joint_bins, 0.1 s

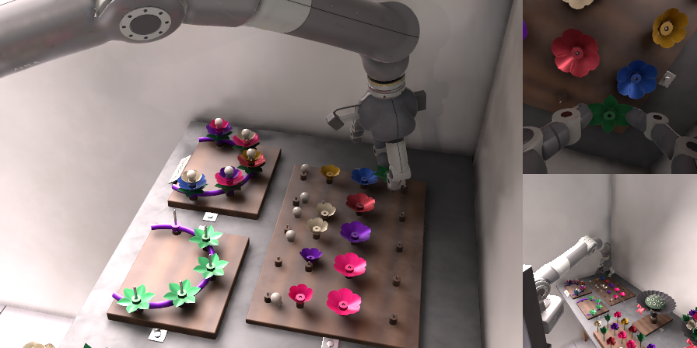R joints 30 67 31 55 -50 65 -86, 806 -203 874, 17 -2 -99, 39 92 5, 38, tips 0 -32 176, 30 109 169, 0 29 177, -30 109 169. Torso joints 775. Base. Camera 125 -850 1565, 43 67 -61, 84 -54 0

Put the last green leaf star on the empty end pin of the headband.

130 118 125 148 132 119 156 39 128 128 128 128 128 128 128 128 128 128 127 128 128 128 128 128
